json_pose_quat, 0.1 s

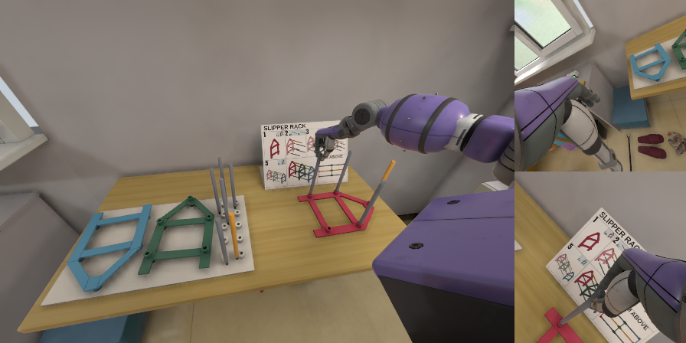R 478 -554 224, 4 0 -100, 99 -11 4, 1, tips 15 36 124, 16 58 125, 7 45 62, -10 43 56. L 295 456 366, 0 0 -100, -100 0 0, 96, tips 15 12 123, 21 -106 124, 4 -106 125, -13 -107 122. Base. Head -34 38. Camera 139 -48 591, 65 -44 -62, -56 -83 0
{"right": {"position": [0.478, -0.554, 0.224], "rotation": [0.015, 0.744, 0.668, 0.016], "gripper": 0.001, "thumb": [0.015, 0.036, 0.124], "index": [0.016, 0.058, 0.125], "middle": [0.007, 0.045, 0.062], "ring": [-0.010, 0.043, 0.056]}, "left": {"position": [0.295, 0.456, 0.366], "rotation": [0.000, -0.707, 0.708, -0.002], "gripper": 0.096, "thumb": [0.015, 0.012, 0.123], "index": [0.021, -0.106, 0.124], "middle": [0.004, -0.106, 0.125], "ring": [-0.013, -0.107, 0.122]}, "base": [0.000, 0.000, 0.000], "head": [-0.593, 0.663]}

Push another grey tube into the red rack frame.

{"right": {"position": [0.477, -0.553, 0.218], "rotation": [0.016, 0.744, 0.668, 0.017], "gripper": 0.000, "thumb": [0.017, 0.062, 0.113], "index": [0.021, 0.031, 0.112], "middle": [0.007, 0.045, 0.063]}}
